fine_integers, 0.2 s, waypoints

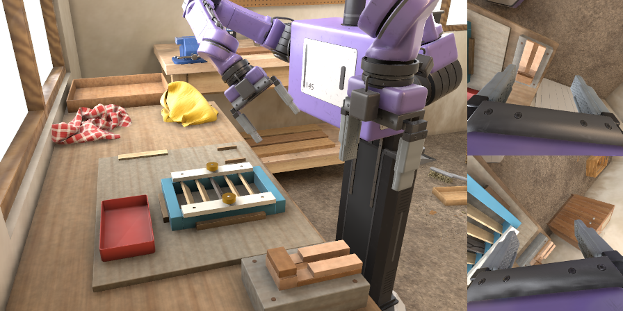R 341 92 997, -37 58 -73, -67 37 64, 94. L 392 422 1049, 0 0 -100, 0 100 0, 94. Base. Camera 813 788 1309, -42 -80 -42, -88 47 -1
34149,9246,99682,12937,-25416,-11297,9400,39209,42172,104917,7,31400,-8,9400,0,0,0

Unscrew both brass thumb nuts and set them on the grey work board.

38855,1070,95682,13412,-27087,-4256,9400,39116,42204,104996,8,31401,1,9400,3,0,-1
